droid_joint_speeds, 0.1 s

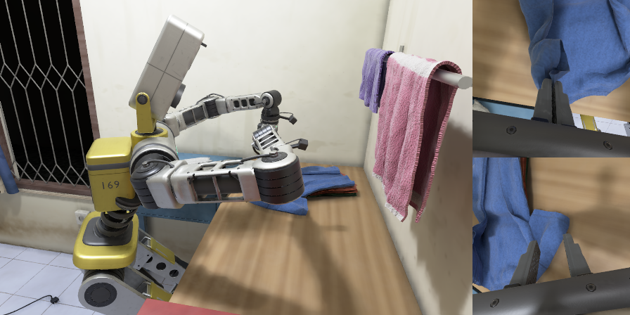R joints 108 40 -97 121 -106 66 87, 456 -63 132, 52 27 -81, 8 -96 -27, 33. L joints 99 41 -82 93 -85 104 24, 473 194 138, 2 3 -100, -48 -88 -4, 2. Torso joints 248. Base. Camera 69 -918 563, 22 91 -36, 97 -24 1

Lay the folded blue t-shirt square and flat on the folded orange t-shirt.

[-0.01, 0.26, 0.01, 0.04, 0.13, 0.03, -0.13, 0.70, -0.01, -0.16, -0.05, 0.09, -0.11, -0.02, -0.05, 1.00, 0.000, 0.000, 0.000, 0.00]
